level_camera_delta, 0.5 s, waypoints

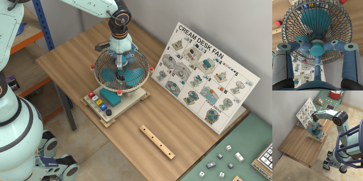R -59 944 822, 0 100 1, 6 -1 100, 36, tips 0 -28 132, 22 13 132, -22 13 132. Base. Camera 1168, 0 81 58, 100 0 0

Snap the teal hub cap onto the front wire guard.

R473453475500500500533t500485512i515508513m484510513 B500500500
